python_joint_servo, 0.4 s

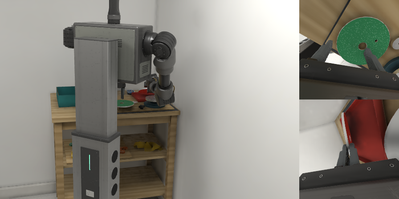R joints 31 -6 -38 73 2 -42 -75, 690 68 95, 78 38 -50, -45 -22 -87, 6. L joints 88 23 -116 122 -68 -16 71, 391 172 79, 1 0 -100, 90 -43 0, 83. Torso joints 848. Base. Camera -1404 -826 651, 89 38 -27, 40 -91 4
right.servo_j([0.533, -0.111, -0.663, 1.270, 0.037, -0.739, -1.305])
right.gripper.move(0.006)
left.servo_j([1.543, 0.397, -2.033, 2.135, -1.181, -0.275, 1.246])
left.gripper.move(0.083)
torso.move(0.848)
base.move(0.000, 0.000, 0.000)

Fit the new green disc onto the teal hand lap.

right.servo_j([0.532, -0.110, -0.664, 1.273, 0.039, -0.737, -1.305])
right.gripper.move(0.000)
left.servo_j([1.540, 0.400, -2.032, 2.138, -1.180, -0.272, 1.256])
